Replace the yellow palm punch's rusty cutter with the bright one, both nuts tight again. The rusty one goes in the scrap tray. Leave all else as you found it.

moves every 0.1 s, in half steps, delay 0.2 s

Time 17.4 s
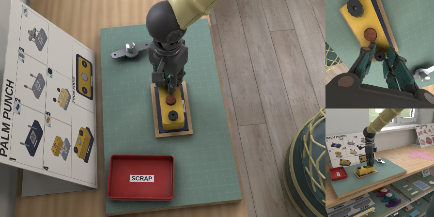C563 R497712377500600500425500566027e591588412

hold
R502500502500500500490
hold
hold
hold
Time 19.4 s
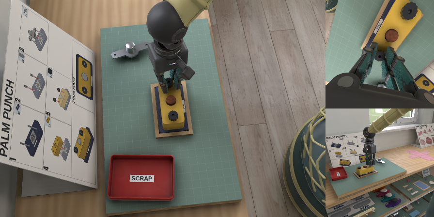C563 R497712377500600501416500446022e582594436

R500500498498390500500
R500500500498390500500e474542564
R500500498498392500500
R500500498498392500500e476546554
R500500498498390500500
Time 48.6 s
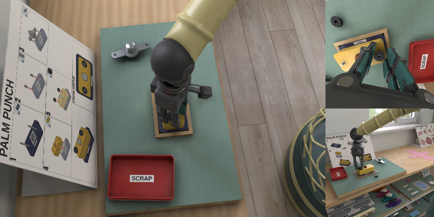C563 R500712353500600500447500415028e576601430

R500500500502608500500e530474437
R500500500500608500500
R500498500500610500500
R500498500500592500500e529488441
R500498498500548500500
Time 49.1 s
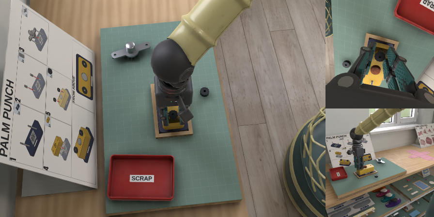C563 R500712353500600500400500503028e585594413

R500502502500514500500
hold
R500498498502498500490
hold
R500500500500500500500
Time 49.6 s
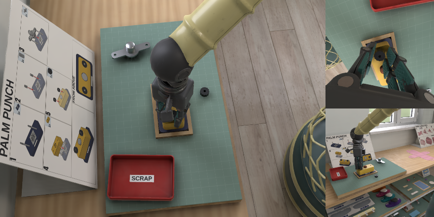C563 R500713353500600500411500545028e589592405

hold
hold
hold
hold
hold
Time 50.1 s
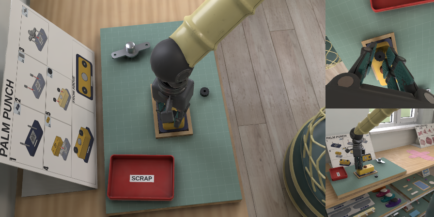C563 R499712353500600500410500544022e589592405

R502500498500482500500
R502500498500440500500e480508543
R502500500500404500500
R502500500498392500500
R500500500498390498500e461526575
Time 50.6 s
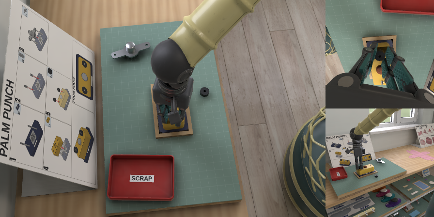C563 R500712353499600501400499505021e585594412

R500500498498390498500
R500500500498390498500e464534570
R502500500498390498500
R500500500498390498500e466540564
R500500498498390498500
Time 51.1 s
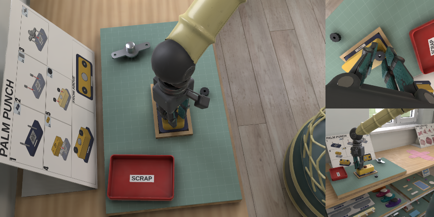C563 R500712353499600501437500422021e578599426

R500500498498390498500e470544555
R502500498498390500500
R502500500498390500500e473544547
R500500500498390498500
R500500500498390498500e475546538
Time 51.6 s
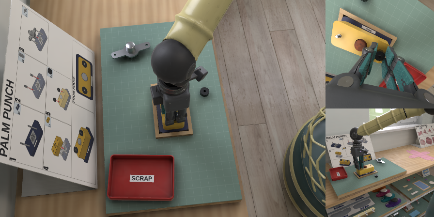C563 R500712353499600501546501411021e569612443

R500500498498392500500
R502500498498392500500e479544532
R502500500498392500500
R500500500498394498500e482542527
R502500500500396498500
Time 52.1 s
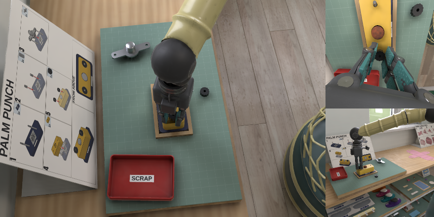C563 R500712353499600500600501494021e563623451

R502500500500396500500e485538521
R502500498500396500500
R502500500500396498500e486538515
R502500498500396498500
R502500498498396498500e489534514
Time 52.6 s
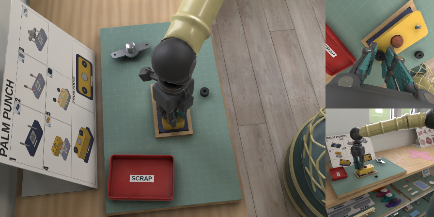C563 R500712353499600500567500574021e560631455

R502500498500396498500
R502500500500398498500e490532510
R502500500500432500500
R502500500498474500500
hold
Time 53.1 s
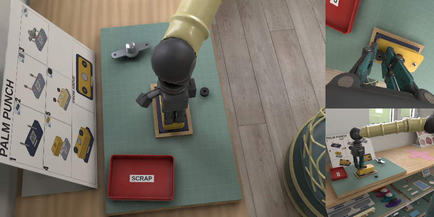C563 R500712353499600500475500597021e557640459

hold
R500500500500500500500
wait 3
R500500500500502500510
R500500500500500500506
R500500500500500500500
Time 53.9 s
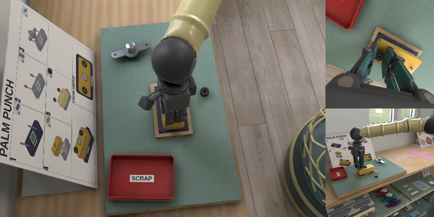C563 R500712353499600500472500596021e557640459

hold
R502498498500510500500
R502500498500548500500e503490497
R500500498500586500500
R500500498500602500500e508472490
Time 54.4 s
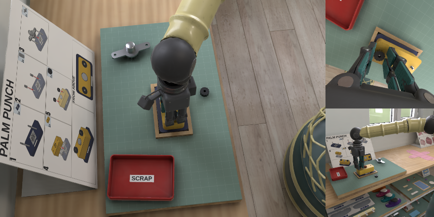C563 R500712353499600500480500598027e557639459

R500498500500606500500
R500500500498604500500e511470488
R500500500500604500500
R502500500500604500500e512468484
R502498498500604500500
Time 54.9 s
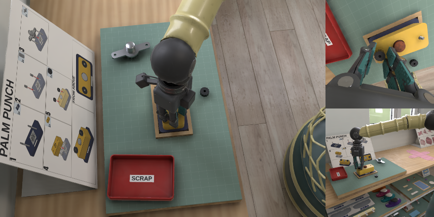C563 R500712353500600500570500572027e560630455

R500498500500604500500e512468482
R498498500500604500500
R500500500500606500500e515464479
R502498498500608500500
R502498498500610500500e519460471
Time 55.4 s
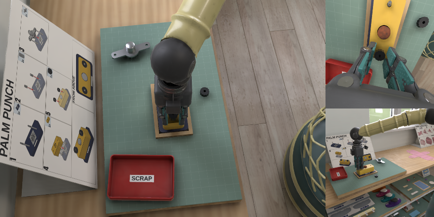C563 R500712353500600500600500490027e563623451

R500498498500608500500
R500500500500608500500e522462466
R500500500500610500500
R500498500500610500500e523460458
R500498500500610500500
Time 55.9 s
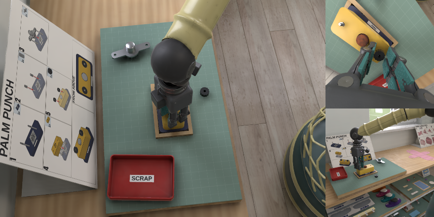C563 R500712353500600500542500409027e568612443

R500500500500610500500e527464453
R500498500500608500500
R500498500500608498500e528466445
R502498498500608500500e529468441
R502500500502610500500
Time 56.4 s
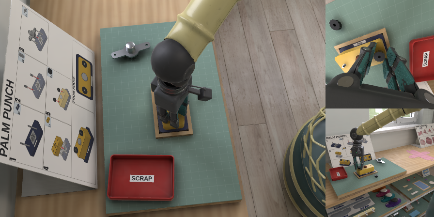C563 R500712353500600500442500419027e576601430

R500500500502610500500e532476435
R500498498500608500500
R500500500500608500500
R500500500500580500500e524488448
R500498498500536500500
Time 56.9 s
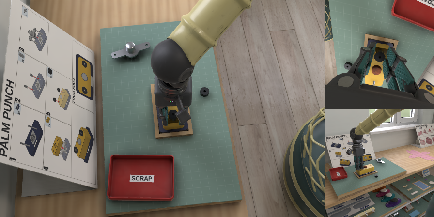C563 R500712353500600500402500520027e587593409

hold
R500500502500500500490
hold
hold
hold
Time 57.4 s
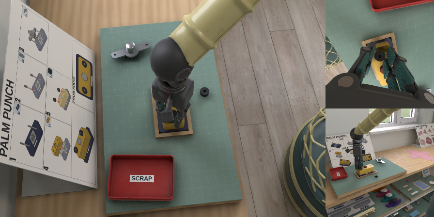C563 R500712353500600500411500545024e588592406

R502500500500498500500
R502500500500470500500
R502500500500426500500e477512548
R502500500500398500500
R502500500500390500500e464522572
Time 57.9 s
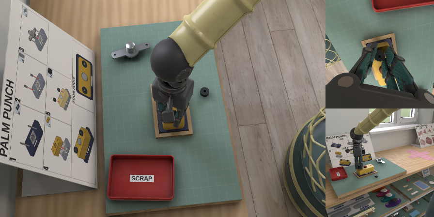C563 R500712353500600500404500529022e586593411

R500500498498388500500
R500500500498388498500
R500500498498390498500e465536566
R500500498498390500500
R500500500498390500500e466542560
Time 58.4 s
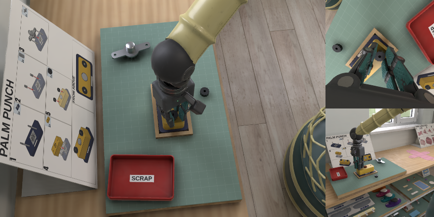C563 R500712353500600500420500440022e579598424

R500500498498390500500
R500500498498390498500e470544551
R500500498498390498500
R500500500498392500500e472546543
R500500500498392500500
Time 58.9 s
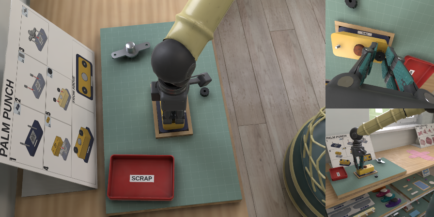C563 R500712353500600501512501401022e570609439

R500500498498390500500e478544536
R500500498498390500500
R500500498498392500500e479544530
R500500498500394500500
R500500498500396498500e483542523
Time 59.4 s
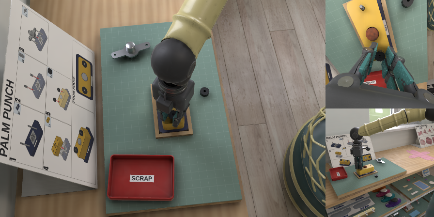C563 R500712353500600500592500460022e564620449

R502500498498396498500
R502500498498396500500e486538519
R502500498500396500500
R502500498500394498500e488536516
R502500498500394498500
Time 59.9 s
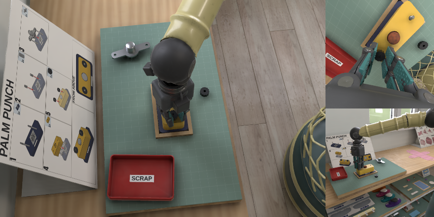C563 R500712353499600500583500556022e560630455

R502500498498396498500e489534512
R502500498500396498500
R502500500500406500500e492528510
R502500500500444500500
hold
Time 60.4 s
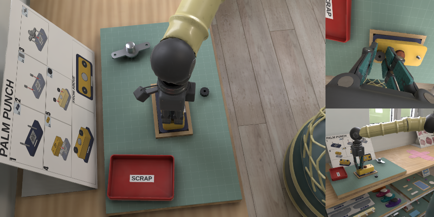C563 R500712353500600500497500600022e557638458

hold
R502500500500500498510
R502500500500500498506
hold
hold
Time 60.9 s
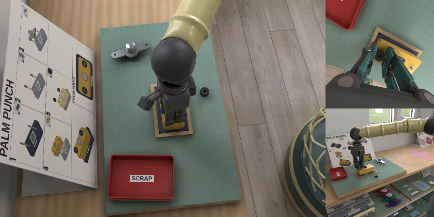C563 R500712353500600500472500596029e557641459

hold
R500500500500528500500
R500500500500570500500e505482495
R500498498500596502500
R500500498500604502500e508472490
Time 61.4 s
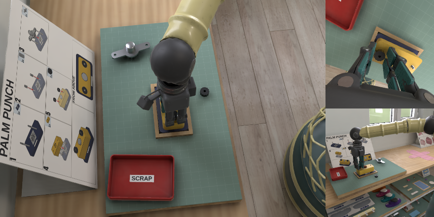C563 R500712353500600500481500598028e557640459

R500500500500606500500
R500500500500604500500e510472490
R500498498500604500500
R502498498500604500500e512468484
R500498500500604500500
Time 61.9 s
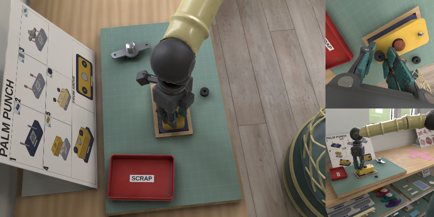C563 R500712353500600500570500572028e559632456

R500500502500604500500e514466483
R500500500500606500500
R502500498500606500500e515462477
R500498498500608500500
R500498500500610500500e519462471
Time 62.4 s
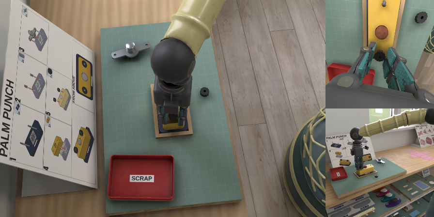C563 R500713353500600500598500480028e563623451

R500498500500610500500
R500498500500608500500e522460466
R500498498500608500500
R500500500500610500500e525460458
R502500500500610500500
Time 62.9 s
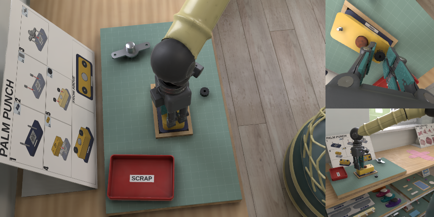C563 R500712353500600500522500402028e570609440

R502498500500610500500e527464453
R500496500500610500500
R500500500500608498500e528468445
R500500500500608498500e529470441
R500500500502608500500e532472437
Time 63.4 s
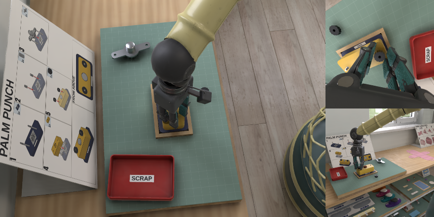C563 R500712353500600499426499433028e578599427

R500498498502610500500
R502498498500610500500e533478433
R500498500500598500500
R500500502502558500500
hold
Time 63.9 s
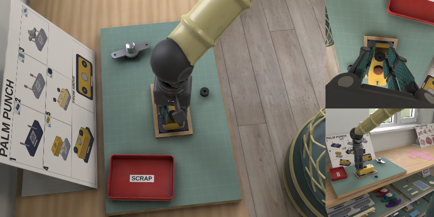C563 R500712353500600500402500520028e585594412

hold
R500500500500500500490
R502500500
hold
hold
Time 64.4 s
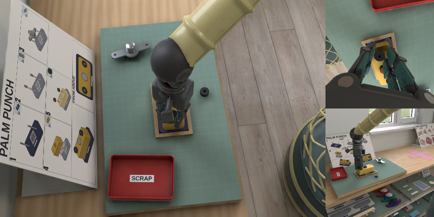C563 R500712353500600500411500545022e588592407

R500500500500488500500
R502500500500448500500e481508541
R502500500500410500500
R502500500498392500500
R502500500498390500500e464526572
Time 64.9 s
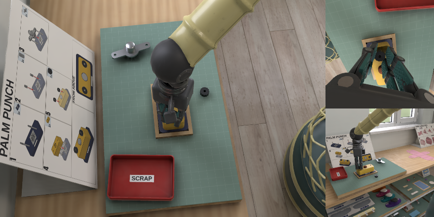C563 R500712353500600501404500529022e586593410

R500500498498390498500
R500500498498390498500e463536568
R500500498498390500500
R500500500498390500500e466540560
R500500500498388500500
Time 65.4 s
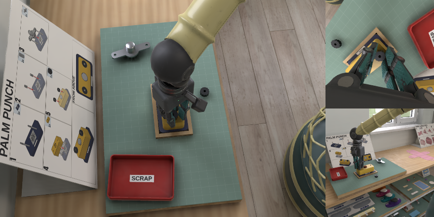C563 R500712353500600500434500425022e575602431

R500500500498390500500e470544551
R502500498500392500500
R500500498500392500500e472546543
R500500498500390500500
R500500500498390498500e478544536
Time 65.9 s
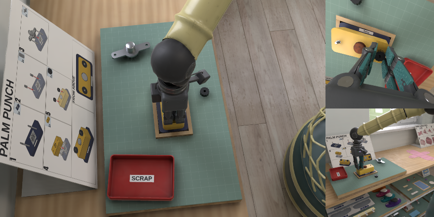C563 R500712353500600500522500402022e570610441

R500500500500390498500
R500500500500390500500e479544530
R500500498498394500500
R500500500498396500500e484540525
R502500500500396500500
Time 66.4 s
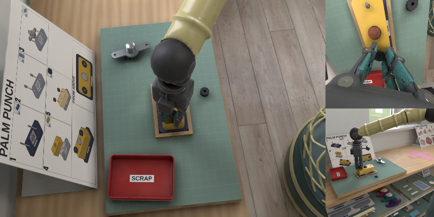C563 R500712353500600501596501470022e563622450

R502500500500396500500e486538519
R502500500500394498500
R500500500500394498500e487536514
R500500498500396500500
R500500498498396500500e489534512
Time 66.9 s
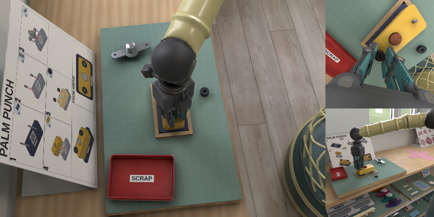C563 R500712353500600500576500564022e560632456

R500500500500396498500
R500500500500396498500e490534510
R500500500500424500500
R500500500500466500500
hold
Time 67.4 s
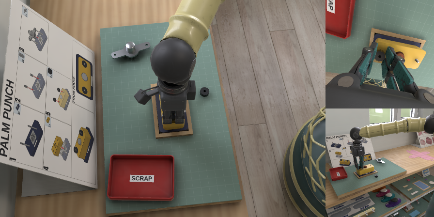C563 R500712353500600500487500599022e557640459

hold
R500500498500500500510
R500500498500500500506
hold
R502500500
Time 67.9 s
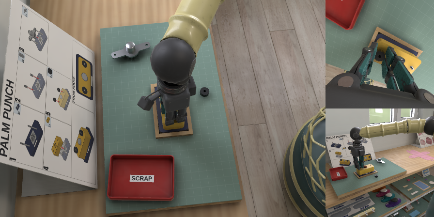C563 R500712353500600500472500596026e556641459

R502500500500510500500
R500500500500550500500
R500500500500588500500e506478493
R500498498500602500500
R500500500500604500500e508476492
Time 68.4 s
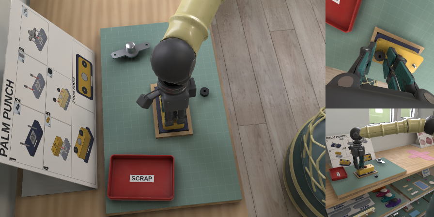C563 R500712353500600500498500600028e557639458

R500500500500604500500
R500500500500604500500e511468488
R502498498500604500500
R500498498500604500500e514466485
R500498500500604500500e512470484
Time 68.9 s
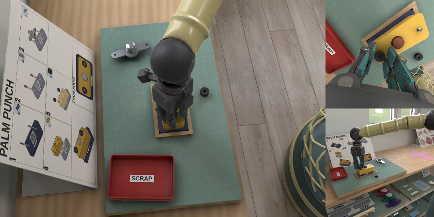C563 R500712353500600500577500564028e559632456

R500498502500604500500
R500498500500606500500e515462479
R502498498502608500500
R500500500502608500500e518462473
R500500500500608500500
